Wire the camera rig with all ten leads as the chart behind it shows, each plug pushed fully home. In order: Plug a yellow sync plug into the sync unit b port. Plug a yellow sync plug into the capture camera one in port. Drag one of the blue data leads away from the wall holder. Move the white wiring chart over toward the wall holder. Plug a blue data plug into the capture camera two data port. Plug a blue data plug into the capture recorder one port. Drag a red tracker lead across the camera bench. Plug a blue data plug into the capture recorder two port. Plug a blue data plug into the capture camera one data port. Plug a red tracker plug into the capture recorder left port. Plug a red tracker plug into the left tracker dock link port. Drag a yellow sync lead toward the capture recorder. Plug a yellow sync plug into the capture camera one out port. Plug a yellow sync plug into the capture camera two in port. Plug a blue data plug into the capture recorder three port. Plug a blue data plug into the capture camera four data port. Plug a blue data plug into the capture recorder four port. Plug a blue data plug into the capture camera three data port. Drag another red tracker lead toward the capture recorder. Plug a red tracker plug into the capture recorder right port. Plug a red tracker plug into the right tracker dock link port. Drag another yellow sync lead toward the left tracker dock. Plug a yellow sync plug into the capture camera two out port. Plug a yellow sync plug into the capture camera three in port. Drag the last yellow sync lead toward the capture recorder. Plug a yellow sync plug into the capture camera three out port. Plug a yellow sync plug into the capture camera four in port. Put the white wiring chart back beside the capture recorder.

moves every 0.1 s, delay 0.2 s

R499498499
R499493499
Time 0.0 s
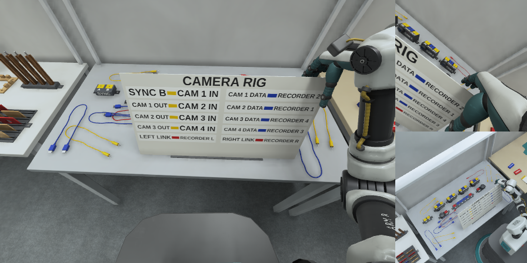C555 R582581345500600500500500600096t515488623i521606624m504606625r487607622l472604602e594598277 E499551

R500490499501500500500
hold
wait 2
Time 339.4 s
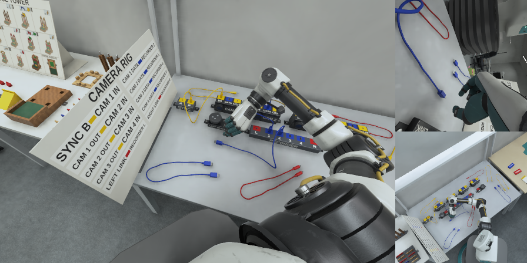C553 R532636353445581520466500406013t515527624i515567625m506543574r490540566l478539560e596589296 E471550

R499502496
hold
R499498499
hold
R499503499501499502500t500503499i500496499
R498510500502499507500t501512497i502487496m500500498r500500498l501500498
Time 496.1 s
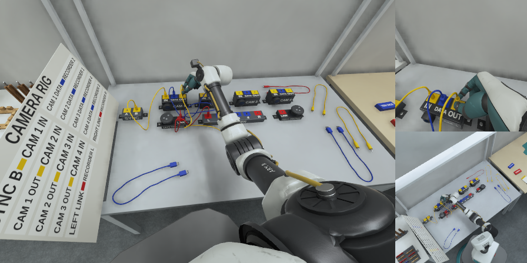C553 R489632411437578492490502600000t516537624i516558626m507545563r490543556l478542551e537609312 E471550

R500507497499505499500
R499506496499510499500
R499505496499514500500
R499504495500515500500
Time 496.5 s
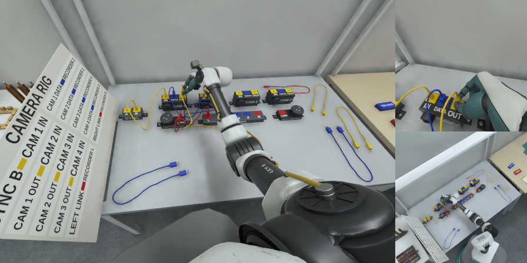C553 R489633412437578495494502600000t516538624i516558626m507545563r490543556l478542551e536611311 E471550

R499504495500514500500
R499503496499511499500
hold
hold
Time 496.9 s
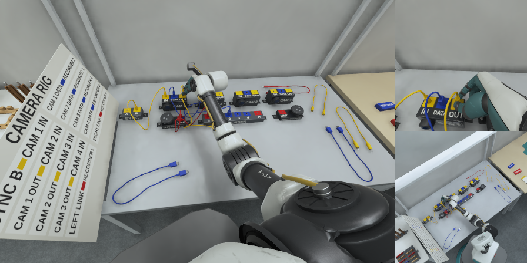C553 R489633411437577506511502599000t516538624i516558626m507545563r490543556l478542551e535614307 E471550

hold
R499505498t500518493i503481492
R499508498500499500500i504480492
R499509498499496500500
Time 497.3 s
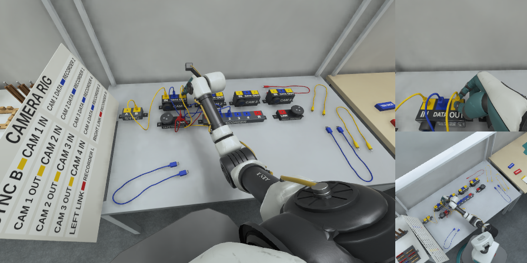C553 R489633411438578509516502599000t516538624i516558626m507545563r490543556l478542551e533615306 E471550

R500510498499493499500
R499508500499488499500
R499508500499485499500
R499507501499485499500
